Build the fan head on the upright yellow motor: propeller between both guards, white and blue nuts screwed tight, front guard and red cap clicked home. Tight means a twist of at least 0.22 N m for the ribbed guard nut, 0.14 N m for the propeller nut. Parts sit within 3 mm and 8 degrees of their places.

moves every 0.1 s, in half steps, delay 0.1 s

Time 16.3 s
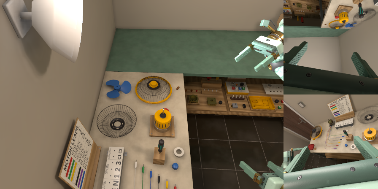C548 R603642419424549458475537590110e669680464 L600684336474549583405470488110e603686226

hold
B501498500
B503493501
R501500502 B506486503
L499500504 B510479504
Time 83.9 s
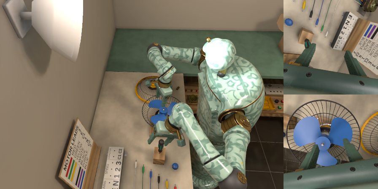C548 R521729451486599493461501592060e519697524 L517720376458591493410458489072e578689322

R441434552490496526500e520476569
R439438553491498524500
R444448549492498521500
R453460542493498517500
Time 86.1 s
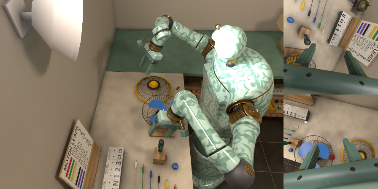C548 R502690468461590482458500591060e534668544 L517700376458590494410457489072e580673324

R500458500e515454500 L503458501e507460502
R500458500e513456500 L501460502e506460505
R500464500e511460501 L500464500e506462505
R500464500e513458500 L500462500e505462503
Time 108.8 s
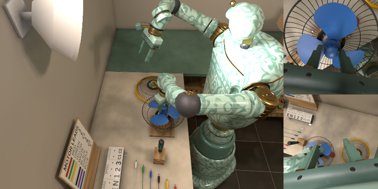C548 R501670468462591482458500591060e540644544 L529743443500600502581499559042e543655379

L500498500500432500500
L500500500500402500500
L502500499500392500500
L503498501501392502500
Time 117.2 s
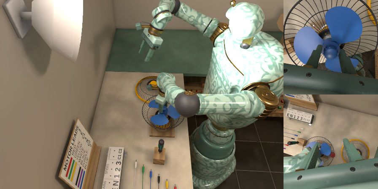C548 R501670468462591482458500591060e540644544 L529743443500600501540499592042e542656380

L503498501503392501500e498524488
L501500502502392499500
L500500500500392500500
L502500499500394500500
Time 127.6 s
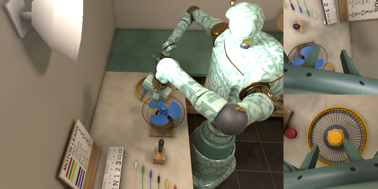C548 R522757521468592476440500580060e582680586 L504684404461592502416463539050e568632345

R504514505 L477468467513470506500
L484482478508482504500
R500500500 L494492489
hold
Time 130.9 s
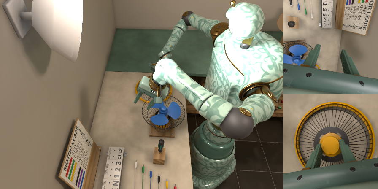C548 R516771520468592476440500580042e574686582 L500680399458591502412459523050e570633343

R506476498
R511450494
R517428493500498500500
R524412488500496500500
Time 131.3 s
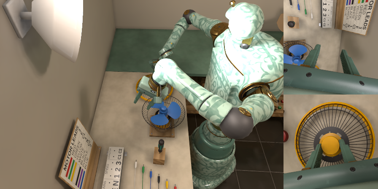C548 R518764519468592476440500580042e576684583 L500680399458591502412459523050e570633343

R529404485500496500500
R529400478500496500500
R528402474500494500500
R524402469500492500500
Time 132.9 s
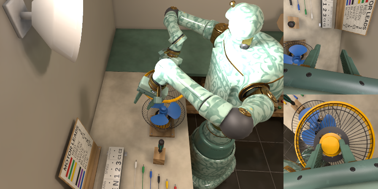C548 R529710466474592471424500565042e540667554 L500680399458591502412459523050e570633344

R501538405498494501500
R502534413498494501500
R504528427
R504518448498498501500
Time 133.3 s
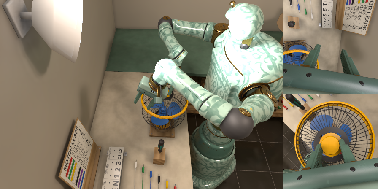C548 R529718447475592470422500562042e532671535 L500680399458591502412459523050e570633344

R503510470498498501500
R502504487
hold
hold
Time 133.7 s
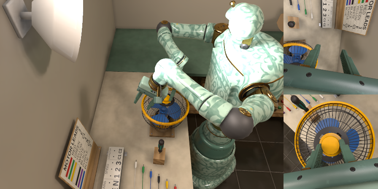C548 R529720442475592469421500562042e531672531 L500680399458591502412459523050e570633343

hold
R496504501
R494510502501500497500
R492524502
R492534501499500498500
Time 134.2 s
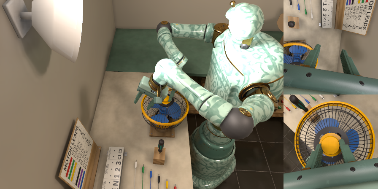C548 R528721443476592469421500562042e531673531 L500680399458591502412459523050e570633343

R494538500499500498500
R498534501
R501528502
R503518501
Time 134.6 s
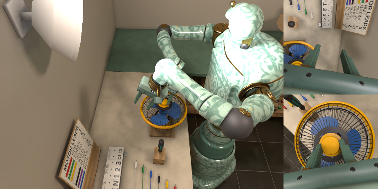C548 R527729443477592469421501562042e531678531 L500680399458591502412459523050e570633343

R502510499
R500506500
hold
hold
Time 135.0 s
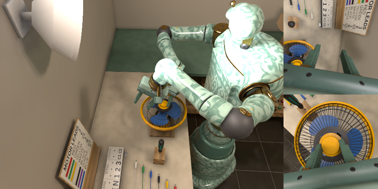C548 R527732442477592469421500562042e532680531 L500680399458591502412459523050e570633343

hold
R501506502
R500510500
R500516500
R499522503
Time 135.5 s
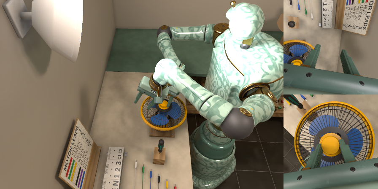C548 R527732442476592469421500562042e532680531 L500680399458591502412459523050e570633343

R499524503 L498500501
R499528503
hold
hold
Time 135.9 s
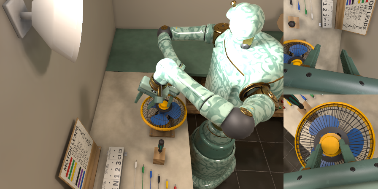C548 R527732442476592468421500561042e532681532 L501679399458591502412459523050e570633343

hold
R499518503
R499510503
R499500503
R499494503
R499492503
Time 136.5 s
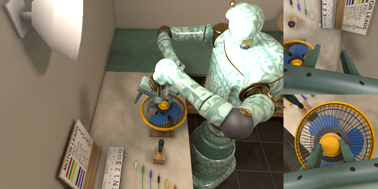C548 R527732442477592469421501561042e532681531 L500680399458591502412459523050e570633343

hold
hold
R499496503498500501518
R497498503
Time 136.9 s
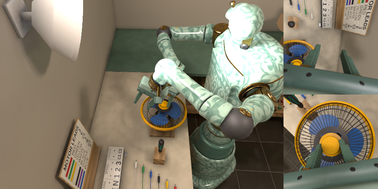C548 R527732442477592469421501561042e532680531 L500680399458591502412459523050e570633344

hold
R500500500
hold
hold
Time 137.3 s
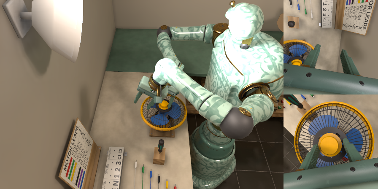C548 R527732443477592469421501561060e532680532 L500680399458591502412459523050e570633344

hold
hold
R506492505
R513480508
R527468519497496499500
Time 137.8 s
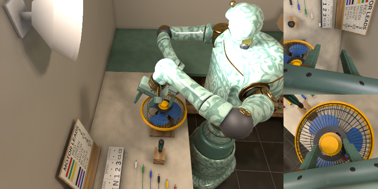C548 R528731443477592469421501561060e532680532 L500680399458591502412459523050e570633344

R542464533496494499500
R551474553494490500500
R551488568492486501503
R542508579490484501500e555512606
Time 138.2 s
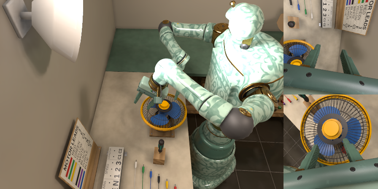C548 R538725454479590463417504555060e536678546 L500680399458591502412459523050e570633343

R529528585488484502504e578522618
R517544585486482502500e598524622
R508552584484480503506
R504558578484480503500
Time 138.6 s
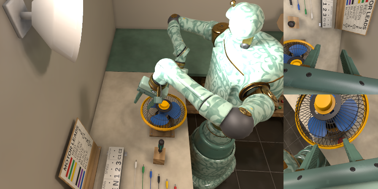C548 R541734472483586451410507543066e556682571 L500680399458591502412459523050e570632343

R501562575485480505500
R498568572483482505500
R494572567483482505500
R490576562483482507500
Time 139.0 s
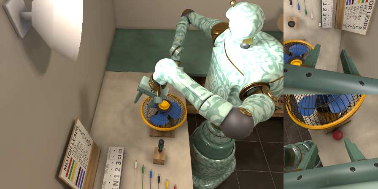C548 R541747487488579440405508530066e573683582 L500680399458591502412459523050e570632343

R486580555482482510503
R483586539484484509500
R483586520486486509500
R484576488486486509500
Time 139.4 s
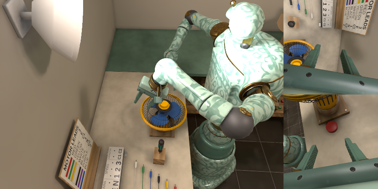C548 R538767497493569428401505515069e578688583 L500680399458591502412459523050e570632343

R485562461486486509500
R487540439490490507500
R491518433492492507500
R496504447
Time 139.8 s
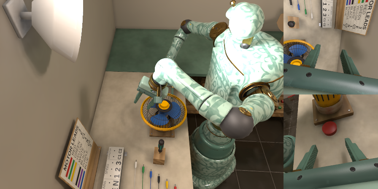C548 R535776488495563423400501507069e573698578 L500680399458591502412459523050e570632343

R497498465497498503500
R499496484
hold
hold
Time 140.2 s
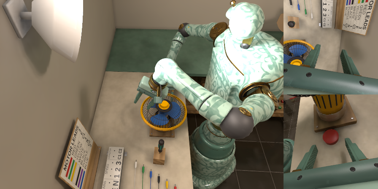C548 R534777481495561421400499506069e570702574 L500680399458591502412459523050e570632343

R499504492
R500512481
R500522468e476516476
R498530461
R498528461
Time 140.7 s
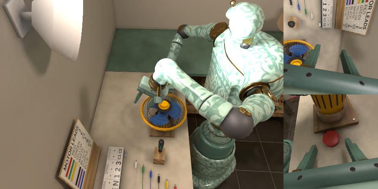C548 R534780476495561421400500505069e565705569 L500680399458591502412459523050e570633343

R500522468
R500514481
R499508490
hold
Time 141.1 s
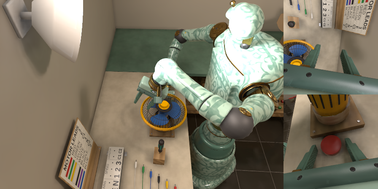C548 R534785470495561421400500505069e563708565 L500680399458591502412459523050e570633343

hold
hold
R502500499500500500460
R502500499500500500460
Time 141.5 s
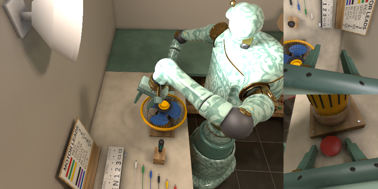C548 R533785470495561421400499506069e563708565 L500680399458591502412459523050e570633343

R500500500500500500460
R500498500500500500490
R500498500500500500490
R501500502500500500490
hold
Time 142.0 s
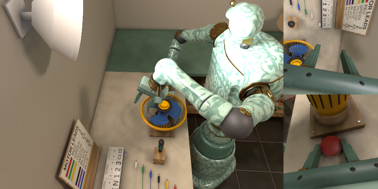C548 R533785470495561421400500506050e563708565 L500680399458591502412459523050e570633343

hold
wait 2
R502492506
R505480515
R511462528
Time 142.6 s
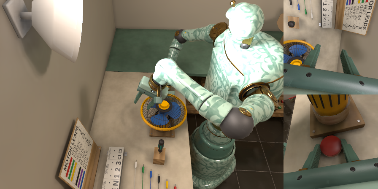C548 R534784471495561421400500506050e563708566 L500680399458591502412459523050e570633343

R516444537
R518426543
R518416545
R517408541
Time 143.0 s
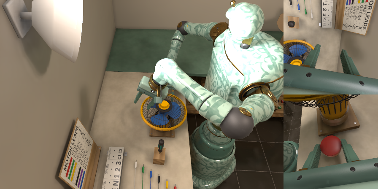C548 R537771480495562422400499506050e567698574 L500680399458591502412459523050e570633343

R515404535
R513402527
R508400518
R500400506
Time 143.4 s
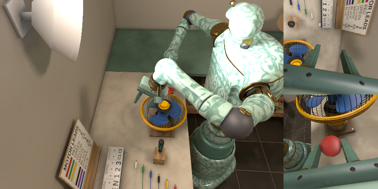C548 R540747487495562422400499506050e579682585 L500680399458591502412459523050e570633343

R492400496
R485406480
R480414464
R476428445e448484481
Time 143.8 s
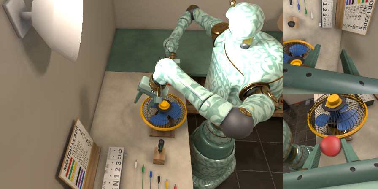C548 R538729485495562421400500506050e580678586 L500680399458591502412459523050e570633343

R473446429e426490467
R473466416e413498452
R477484409
R480500404
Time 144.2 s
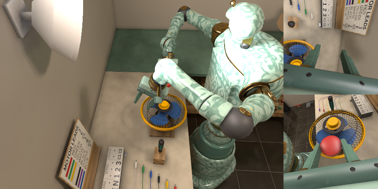C548 R532719468496562421400500506050e566676579 L500680399458591502412459523050e570632344

R484512404498500501500
R489516411
R493516425
R496514447500500500500
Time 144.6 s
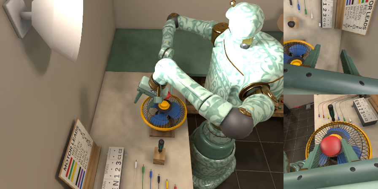C548 R529721448496561421400500505050e548679564 L500680399458591502412459523050e570632344

R499510469
R500504487
hold
R502500499
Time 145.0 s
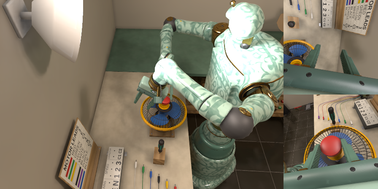C548 R528723442496562421400500506050e543681556 L500680399458591502412459523050e570632344

hold
R500500500
R498506501e498494501
R496512501499500503500
R496520501
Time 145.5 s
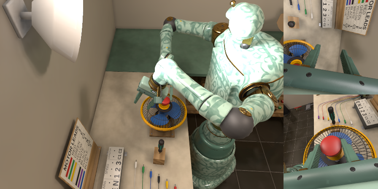C548 R528724442496561421400500505050e543681556 L500680399458591502412459523050e570633343

R496526501
R498524501
R500520500
R502512499
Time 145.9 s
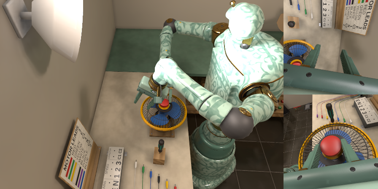C548 R527729442495561421400499505050e543683556 L500680399458591502412459523050e570633343

R502506499
hold
R501504502500500500500
hold
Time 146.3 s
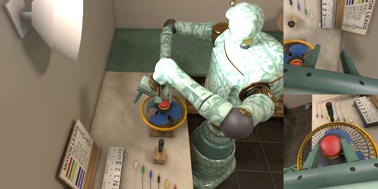C548 R527730442495561421400499505050e543684556 L500680399458591502412459523050e570633343

hold
R500506500
R500510500
R500514500
R500520500
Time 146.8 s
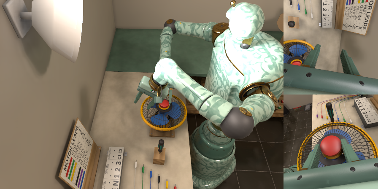C548 R527730442495560420400498505050e543685556 L500680399458591502412459523050e570633343

R500522500
R501524502
hold
hold
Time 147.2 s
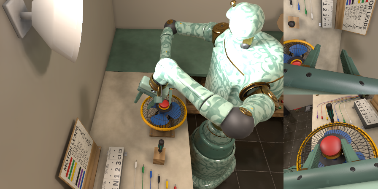C548 R527731442494559419400498505050e544685556 L500680399458591502412459523050e570633343

R501516502
R501510502
R501502502
R501496502
hold
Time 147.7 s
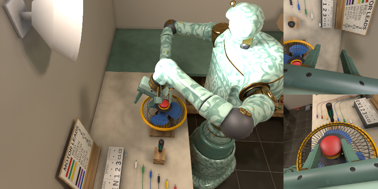C548 R527731442495560420400498505050e543685556 L500680399458591502412459523050e570633343

R501494502
hold
hold
R501498502500500500518
R501500502
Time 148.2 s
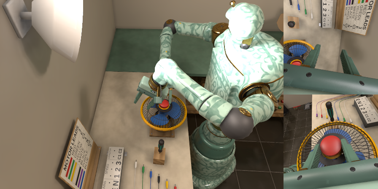C548 R527731442495561421400498505050e543685556 L500680399458591502412459523050e570633343

hold
hold
R503492501
R502482506
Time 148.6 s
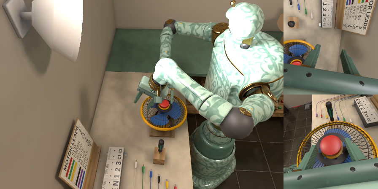C548 R527730442495561421400499505068e543684556 L500680399458591502412459523050e570633344

R502470518502500499500
R503460530506500498500
R503456547514500498500
R501458563521500500500
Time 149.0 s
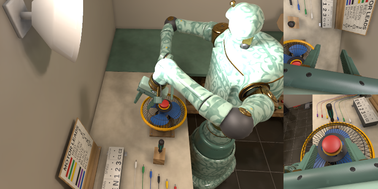C548 R527724446495562422400499505068e545680559 L500680399458591502412459523050e570633343

R501462575527500500500
R502466585531500499500e529440533
R503468587533500498500
R501468588533500498500
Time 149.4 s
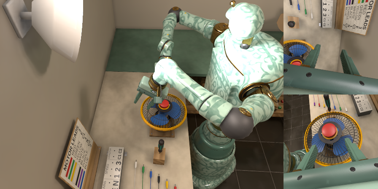C548 R528716462495576435400499506068e550669567 L500680399458591502412459523050e570633343

R500470580530498497500
R501474569527498498500
R501482550520500498500
R501490529512500498500
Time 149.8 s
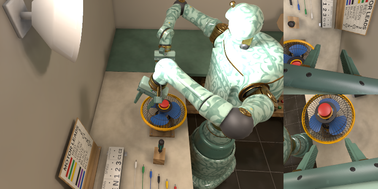C548 R528709480497588453400499505068e558660573 L500680399458591502412459523050e570633344

R500496515506500500500
hold
hold
hold
